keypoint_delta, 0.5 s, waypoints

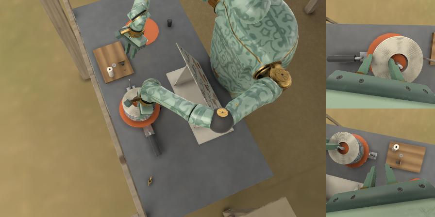R -131 1054 674, -25 93 -26, -73 -1 68, 25. L -82 1148 430, -26 96 -6, -17 1 99, 46. Base. Camera 1276, 2 93 36, 100 -2 0

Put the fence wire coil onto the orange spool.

R499500501 L504501505501499492498500512 B500500500
